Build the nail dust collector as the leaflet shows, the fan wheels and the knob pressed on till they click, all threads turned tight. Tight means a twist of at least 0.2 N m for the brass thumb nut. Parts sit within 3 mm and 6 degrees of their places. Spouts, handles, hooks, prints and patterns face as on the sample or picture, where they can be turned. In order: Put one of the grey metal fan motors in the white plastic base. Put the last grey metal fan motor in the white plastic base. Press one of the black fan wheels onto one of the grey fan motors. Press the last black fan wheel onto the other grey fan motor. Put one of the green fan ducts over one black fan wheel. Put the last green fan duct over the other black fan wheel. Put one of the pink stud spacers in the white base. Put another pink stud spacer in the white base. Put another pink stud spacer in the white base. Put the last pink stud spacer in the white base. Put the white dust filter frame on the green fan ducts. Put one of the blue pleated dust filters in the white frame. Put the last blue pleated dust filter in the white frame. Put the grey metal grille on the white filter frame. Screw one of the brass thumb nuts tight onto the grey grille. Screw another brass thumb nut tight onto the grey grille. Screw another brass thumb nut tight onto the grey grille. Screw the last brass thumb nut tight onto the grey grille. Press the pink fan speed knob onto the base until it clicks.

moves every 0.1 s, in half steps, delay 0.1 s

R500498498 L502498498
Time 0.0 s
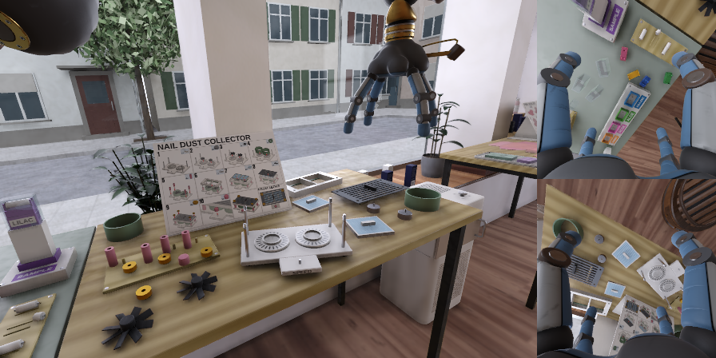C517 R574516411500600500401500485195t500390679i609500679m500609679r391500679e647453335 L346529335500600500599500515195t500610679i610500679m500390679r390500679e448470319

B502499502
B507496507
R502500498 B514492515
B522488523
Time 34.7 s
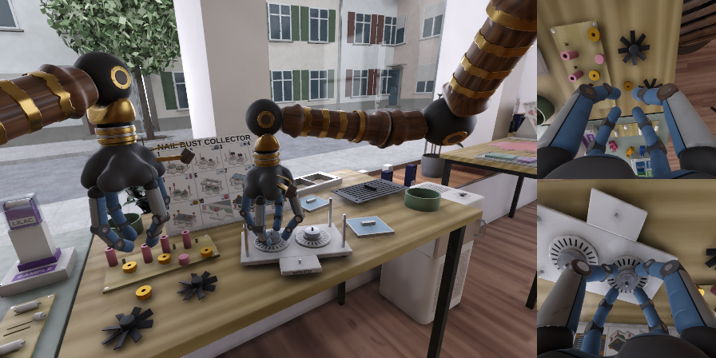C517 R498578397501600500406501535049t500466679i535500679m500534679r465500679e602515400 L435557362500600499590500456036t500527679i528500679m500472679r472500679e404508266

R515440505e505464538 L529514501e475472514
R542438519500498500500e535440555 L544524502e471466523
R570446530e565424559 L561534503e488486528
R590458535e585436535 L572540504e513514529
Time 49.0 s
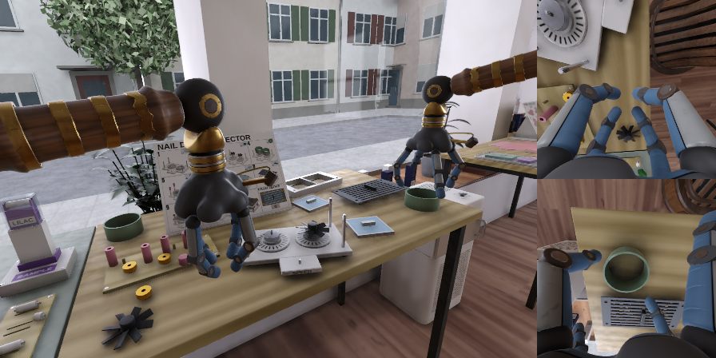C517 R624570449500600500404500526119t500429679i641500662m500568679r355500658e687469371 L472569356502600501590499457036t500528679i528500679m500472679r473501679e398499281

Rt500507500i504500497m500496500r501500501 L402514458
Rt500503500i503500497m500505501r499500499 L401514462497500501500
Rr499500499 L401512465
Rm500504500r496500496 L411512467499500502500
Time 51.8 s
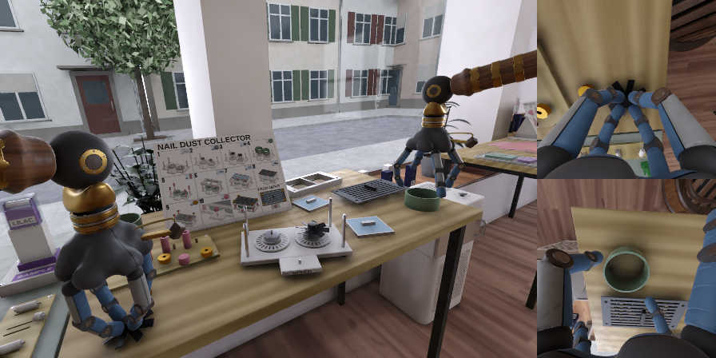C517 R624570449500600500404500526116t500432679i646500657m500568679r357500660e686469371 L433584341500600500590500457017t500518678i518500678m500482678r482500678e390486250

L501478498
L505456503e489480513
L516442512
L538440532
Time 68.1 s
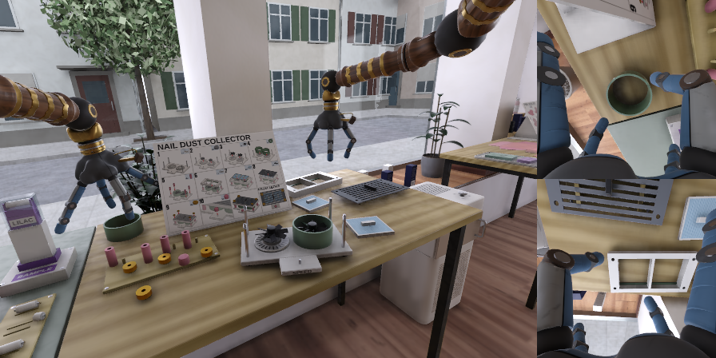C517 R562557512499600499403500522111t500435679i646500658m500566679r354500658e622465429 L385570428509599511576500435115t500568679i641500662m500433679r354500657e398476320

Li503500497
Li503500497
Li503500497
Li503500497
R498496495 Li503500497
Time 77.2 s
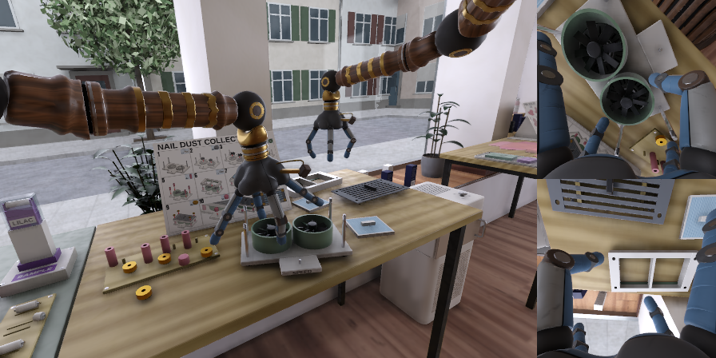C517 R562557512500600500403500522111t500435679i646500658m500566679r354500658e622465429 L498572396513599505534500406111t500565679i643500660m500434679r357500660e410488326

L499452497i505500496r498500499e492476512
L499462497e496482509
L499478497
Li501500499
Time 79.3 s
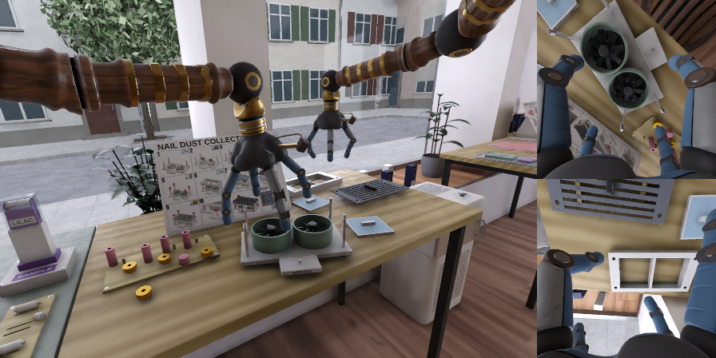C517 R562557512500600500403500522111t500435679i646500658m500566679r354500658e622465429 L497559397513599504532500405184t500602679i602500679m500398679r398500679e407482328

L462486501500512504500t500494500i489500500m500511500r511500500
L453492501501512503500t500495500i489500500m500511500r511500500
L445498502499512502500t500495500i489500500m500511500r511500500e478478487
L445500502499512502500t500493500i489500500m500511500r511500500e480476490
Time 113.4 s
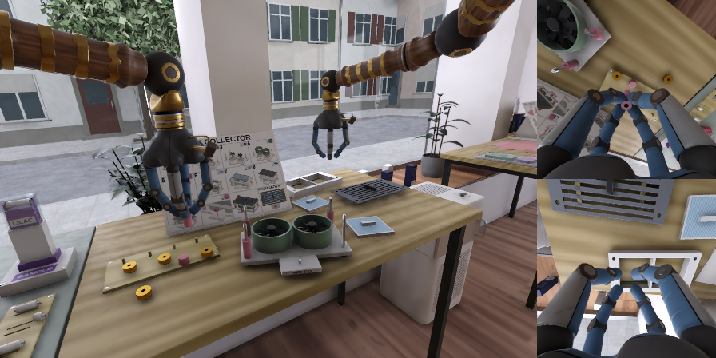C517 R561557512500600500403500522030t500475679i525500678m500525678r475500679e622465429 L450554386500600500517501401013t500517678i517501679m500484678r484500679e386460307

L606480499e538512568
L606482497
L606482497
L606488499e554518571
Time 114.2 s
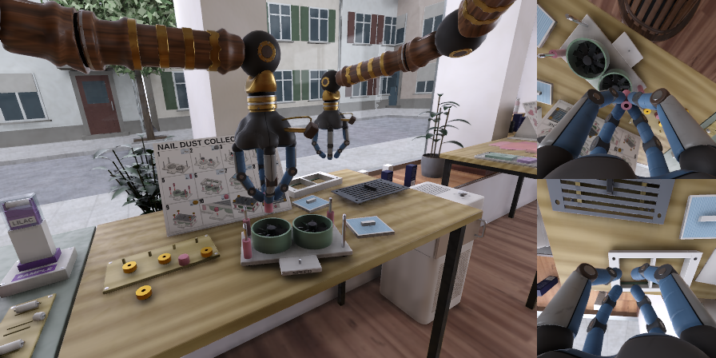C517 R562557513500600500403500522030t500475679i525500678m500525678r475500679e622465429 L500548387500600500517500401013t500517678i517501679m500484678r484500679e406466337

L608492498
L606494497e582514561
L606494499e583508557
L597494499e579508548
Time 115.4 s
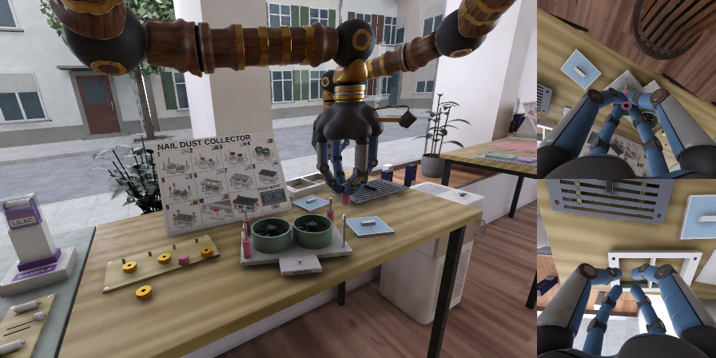C517 R561557512500600500403500522030t500475679i525500678m500525678r475500679e622465429 L541546387500600500517500401013t500517678i517501679m500484678r484500679e441471361

L498530499498500499500
L496532498
L497526496
L500520496
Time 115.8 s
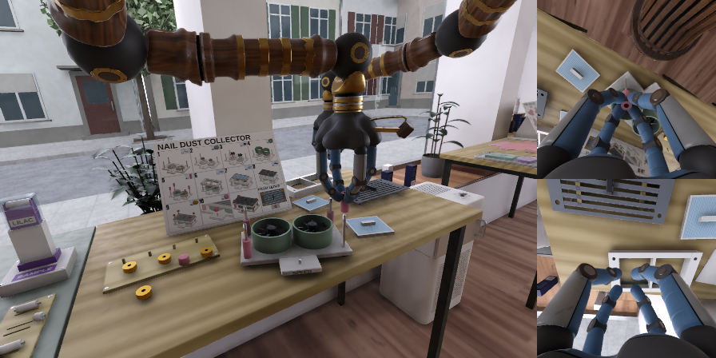C517 R562557512500600500403500522030t500475679i525500678m500525678r475500679e622465429 L541551388500600499517499401013t500516678i517500679m500484678r484500679e441474360

L499514497
hold
L499500497
hold
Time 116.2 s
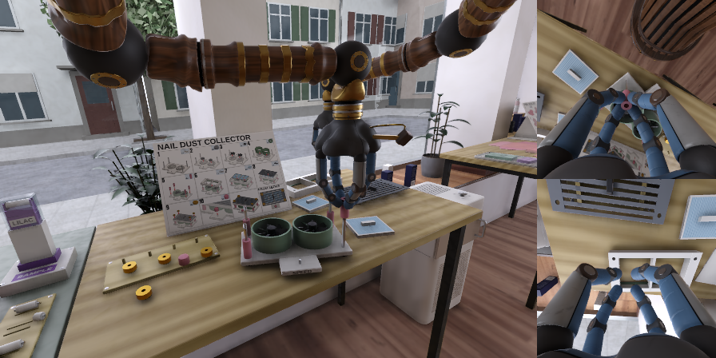C517 R562557512500600500403500522030t500475679i525500678m500525678r475500679e622465429 L541554388501600499517499401013t500516678i517500678m500484679r484500679e441476359

hold
L499514497
L499532497e507508499
L499552497
L499568497
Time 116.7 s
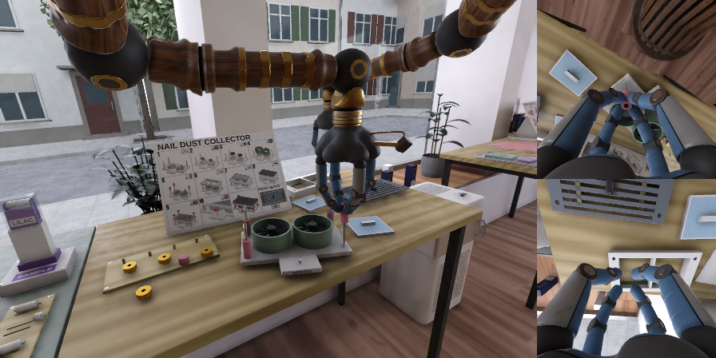C517 R562557512500600500403500522030t500475679i525500678m500525678r475500679e622465429 L541559388500600499517499401013t500516679i517500679m500484679r484500679e441477359

L499566497
L499554497502500501500t500492496i489500494m500510495r511500494e512520495
L500536496t500497498i496500498m500503498r504500498
L499520497t500501500i501500500m500499500r499500500
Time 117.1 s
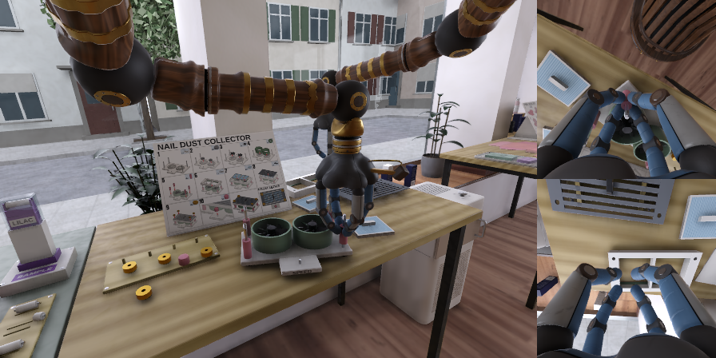C517 R561557512500600500403500522030t500475679i525500678m500525678r475500679e622465429 L541573388500600499517499401013t500517679i517500679m500484679r484500679e443483356

L499508497t500501500i501500500m500499500r499500500
Lt500502500i502500500m500499500r499500500
Lt500502500i502500500m500498500r498500500
Lt500505500i505500500m500495500r495500500
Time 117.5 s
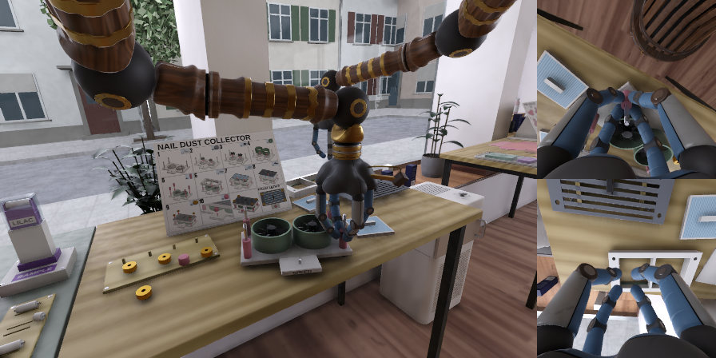C517 R562557512500600500403500522030t500475679i525500678m500525678r475500679e622465429 L541575388500600500517500401017t500519679i519500679m500482679r482500679e444484356

Lt500504500i504500500
Lr496500500
R496498496 L499496497
R487504496 L499486497
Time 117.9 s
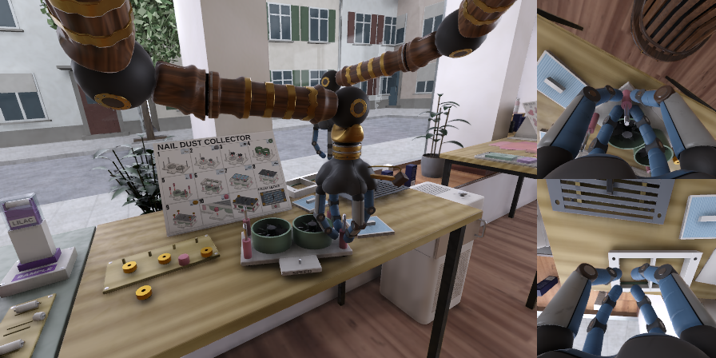C517 R562557512500600500403500522030t500475679i525500678m500525678r475500679e622465429 L541575388500600500517500401026t500523679i523500679m500477679r477500679e444484356

R474512494 L499470497
R454524493 L499450497
R439534492 L492436498e488468512
R431540490 L466430497e467460504
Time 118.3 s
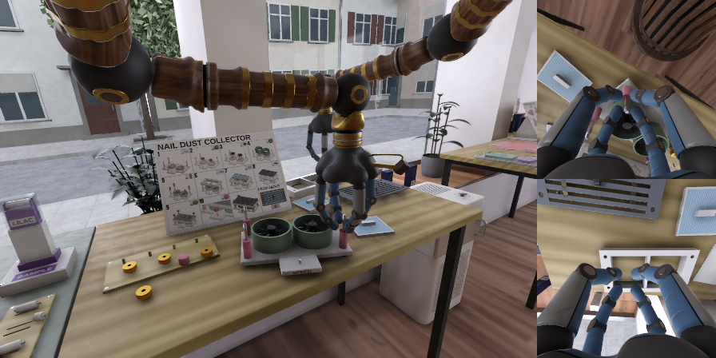C517 R554562512500600500403500522030t500475679i525500678m500525678r475500679e617467430 L541567388500600500517500401026t500523679i523500679m500477679r477500679e443482356

R431542490 L438436498t500503500i503500500m500497500r497500500e444464488
R442542491 L415460496498492499500t500507500i507500500m500493500r493500500e428478469
R460538491 L399486497498484499500t500506500r494500500e420490454
R480526495 L393498496499478502500e420496445
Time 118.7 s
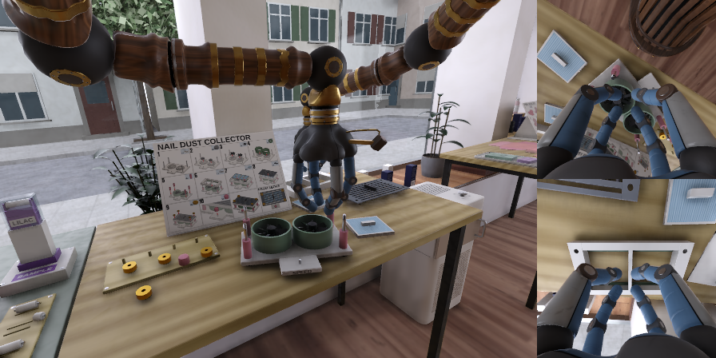C517 R541572511500600499403500522030t500475679i525500678m500525678r475500679e604471431 L526556388501600500521500402035t500528679i527500679m500473679r473500679e431475354

R496516496 L393498496499476502500e425498440
R500506496 L394496497499476502500e426492439
L393498496500476500500e428492433
L393498496500478500500e434492431
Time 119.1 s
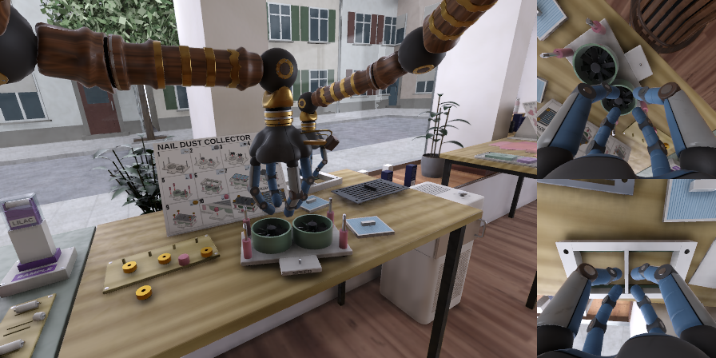C517 R539575511500600500403500522030t500475679i525500678m500525678r475500679e600474430 L503555387500600500538500407040t500530679i530500679m500470679r470500679e413473340

L392496498499478502500e441490435
L392496498499476502500e447488436
L393498496499476502500e451490433
L393498496499476502500e456488436
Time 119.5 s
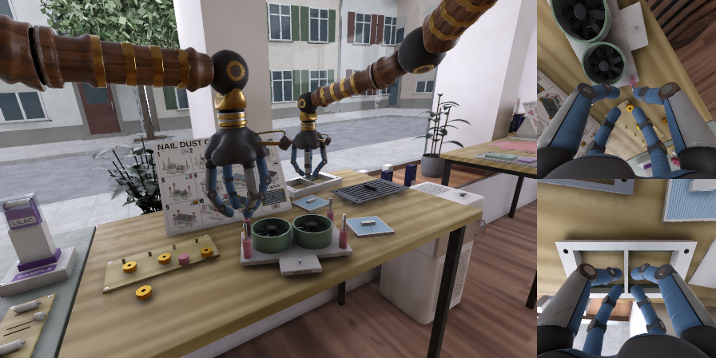C517 R539575511500600500403500522030t500475679i525500678m500525678r475500679e600474430 L479555387501600500554499416040t500530679i530500679m500470679r470500679e399471325

L392496498500476500500e460488436
L392496498502476501500e464488438
L393496496501476503500e469488442
L393496496499478502500e474490445
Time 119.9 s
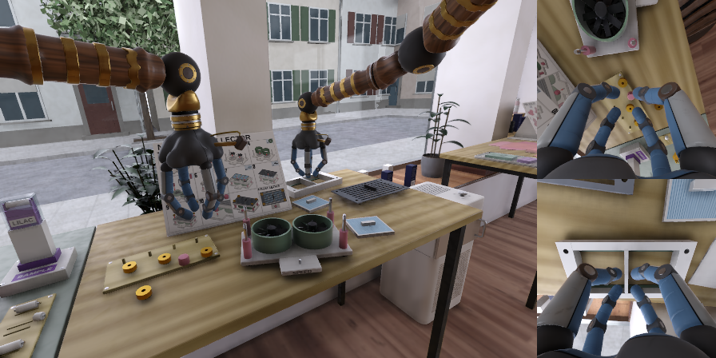C517 R539575510500600500403500522030t500475679i525500678m500525678r475500679e600474430 L455555387500600500568500427040t500530679i530500679m500470679r470500679e390469309

L394496497500478500500e478490449
L394498497500476500500e481490453
L396498498500476500500e485492459
L405496498501478503500e488494465
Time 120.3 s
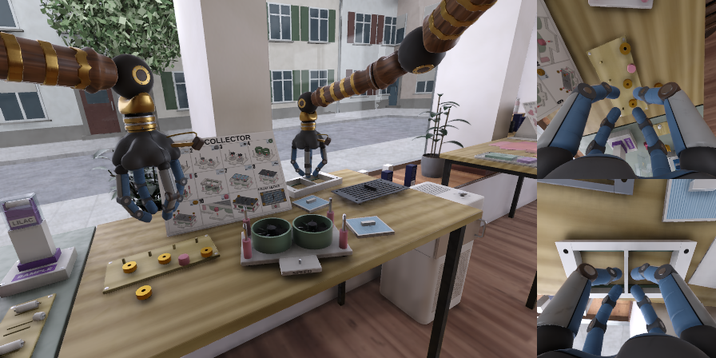C517 R539575510500600500403500522030t500475679i525500678m500525678r475500679e600474430 L432554387501600500580499440040t500530679i530500679m500470679r470500679e384466296

L421496497501482503500e492494476
L445496497
L470498498500496500500
L489500499
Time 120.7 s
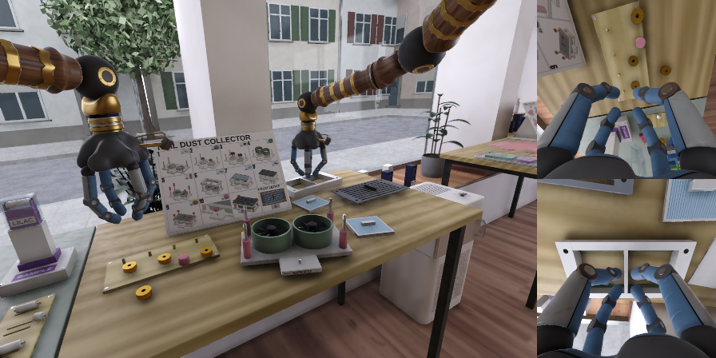C517 R539575510500600500403500522030t500475679i525500678m500525678r475500679e600474430 L416554387501600500586499449040t500530679i530500679m500470679r470500679e382465289

hold
L501498498
hold
hold
hold
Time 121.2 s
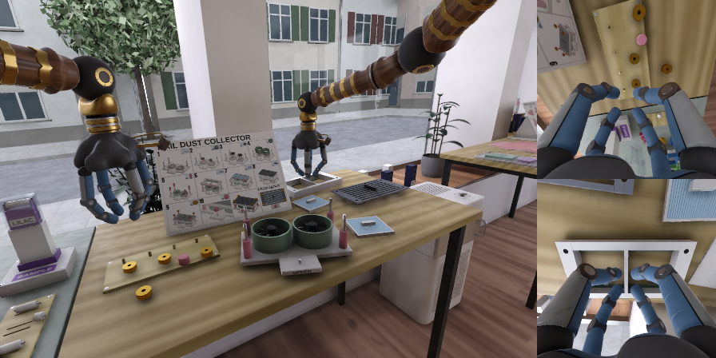C517 R539575510500600500403500522030t500475679i525500678m500525678r475500679e600474430 L415554387501600500586499449040t500530679i530500679m500470679r470500679e382465289

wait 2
R504510497
R504524497
R501534498
R501536498t500503500i498500500m500498500r502500500
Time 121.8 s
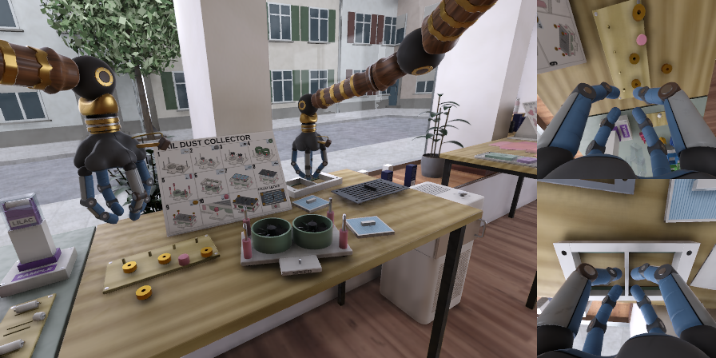C517 R539577510500600500403500522030t500475679i525500678m500525678r475500679e599475430 L416554387500600500586500449040t500530679i530500679m500470679r470500679e382465289

R500530496t500505500i496500500m500496500r504500500
R500518496t500505500r505500500
R503506499t500505500i495500500m500496500r505500500 L502498496
Rt500505500i495500500m500496500r505500500
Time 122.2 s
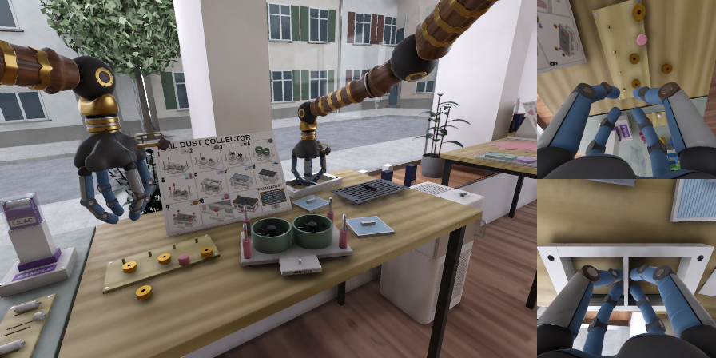C517 R539585510500600500403500522023t500479679i522500679m500522679r478500679e595478429 L415554387501600500586499449040t500530679i530500679m500470679r470500679e382465289

Rt500505500i495500500m500496500r505500500
Rt500505500i495500500m500495500r505500500
Rt500500499i500500499m500499500r505500500
Rt500503498i495500498m500496498r504500498
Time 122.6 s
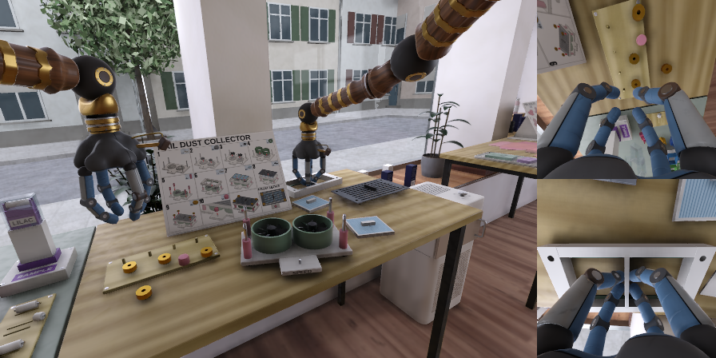C517 R539585511500600500403500522015t500484680i518500680m500519679r483500679e595478429 L416554386500600500586500449040t500530679i530500679m500470679r470500679e382465289

Rt500508496i488499494m499490494r510501494
R500498496t500513493i482499490m499484490r515501490
R500496496i482498489m499483490r516501490
R502486496i483497490r514502491
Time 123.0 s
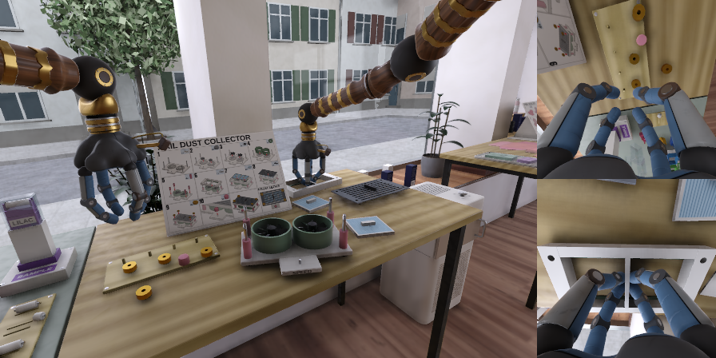C517 R539585511500600500403500522010t500487678i516502678m502516677r487499677e595478429 L416554387501600500586499449040t500530679i530500679m500470679r470500679e382465289

R504472493m497486492e505484507
R508454484i484495491r513503492
R515444470
R527450446500504500500
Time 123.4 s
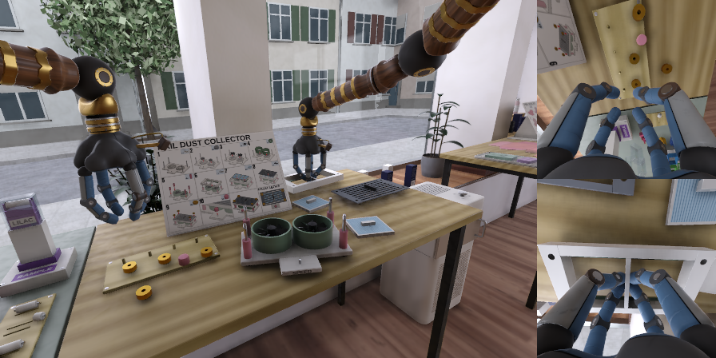C517 R540578509500600500403500522009t500487678i515502678m502515677r487498677e600476429 L416554387501600500586499449040t500530679i530500679m500470679r470500679e382465289

R536460427500506500500e590496484
R543466414498508499500i484494490r513504492e592498476
R545468409497510501500e588502470
R544472406497510501500e584504466
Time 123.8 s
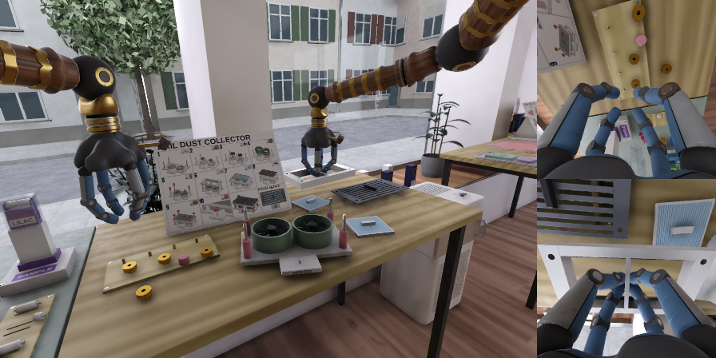C517 R548570493500600501404500527009t500487678i515502678m502515677r487498677e622474426 L416554386501600500586499449040t500530679i530500679m500470679r470500679e382465289

R545472404497510501500i484493490m496486492r513505492e579504463
R544470403497512501500e572504462
R541470404496512498500e566502461
R529470401496510498500i484492491m495487493e554504464
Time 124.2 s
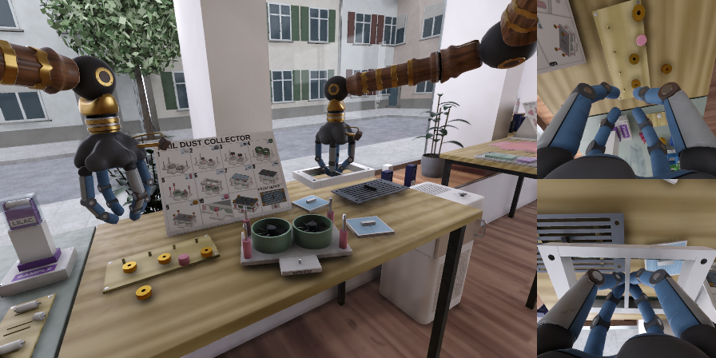C517 R558564472500600502406499535009t500487678i515502678m502515677r487499677e643474416 L416554387501600500586499449040t500530679i530500679m500470679r470500679e382465289

R517470399497510501500e546504467
R504468397497512501500
R496468395496512498500t501511494i484491490r513506492
R482474397496510498500
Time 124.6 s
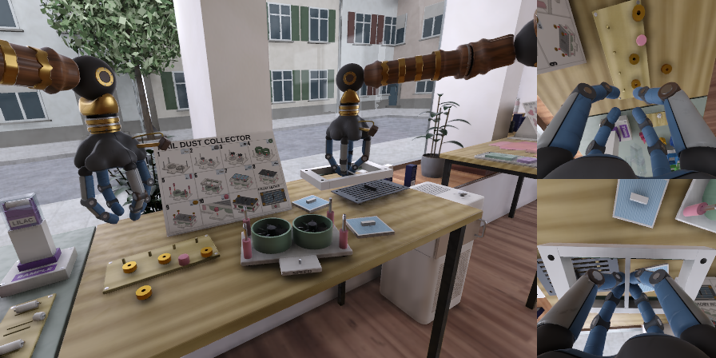C517 R561557451500600501410499543009t500487678i515502678m502515677r487499677e655475408 L416554387501600500586499449040t500530679i530500679m500470679r470500679e382465289

R467484401498510499500
R451490406498510499500e475524505
R436494413497510501500e456528516
R425496422497510501500t501511494i484490490m494487493r513507493
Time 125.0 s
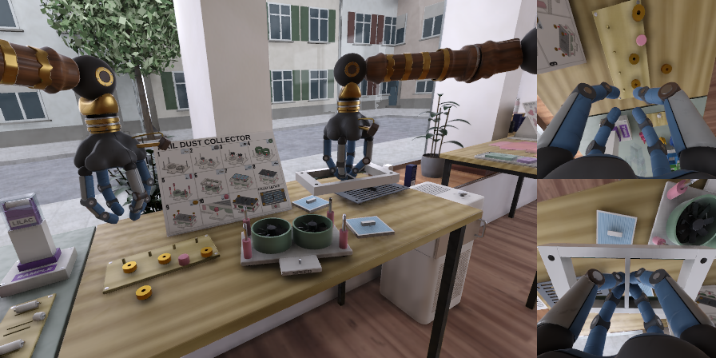C517 R553554430500600501413500550009t500486678i515502678m502515677r487499677e655479405 L416554387500600500586500449040t500530679i530500679m500470679r470500679e382465289

R419498429498510499500
R415496433498510499500
R414496435500510500500
R414496435499510502500e411534523
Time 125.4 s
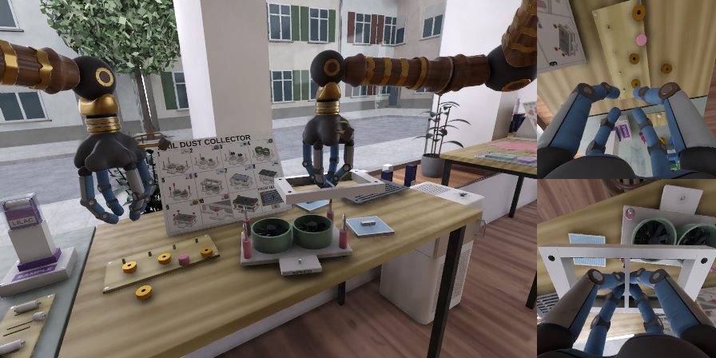C517 R535553415501600500418501557009t500486678i515502678m502515677r487499678e641488410 L416554387500600500586499449040t500530679i530500679m500470679r470500679e382465289

R416496436499510502500t501511493i483489490m493487492r513508492e409530522
R425496440500510500500t501511493e412506532
R434496449500510500500t501511493e421490534
R452496463t501511494e443494521
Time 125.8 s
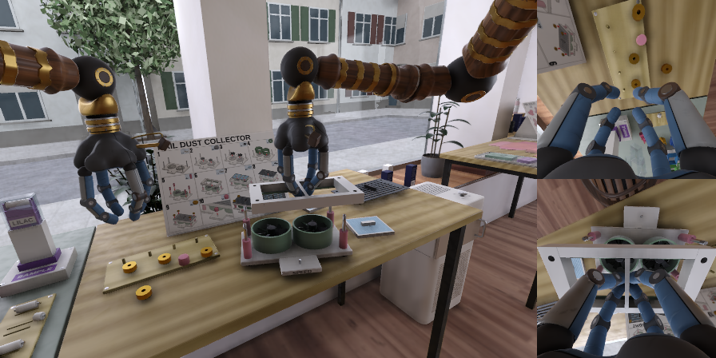C517 R517553402501600500422501563009t500486678i515501678m502515677r487499678e621493416 L416554386501600500586499449040t500530679i530500679m500470679r470500679e382465289

R471498477501502503500t501511494m492487493e465502507
R488498488t501511494
R498498495499500502500t501511494r513509492
Rt502511494
